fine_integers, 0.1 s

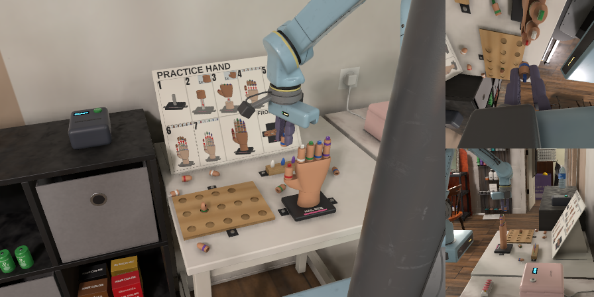R 430 46 213, 1 0 -100, -92 -38 -1, 14. Base. Camera -216 359 608, 83 -23 -51, -28 -96 -3
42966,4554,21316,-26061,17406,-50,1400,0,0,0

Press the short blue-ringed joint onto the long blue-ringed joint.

42762,-652,22051,-25326,18559,-41,896,-1,-12,0
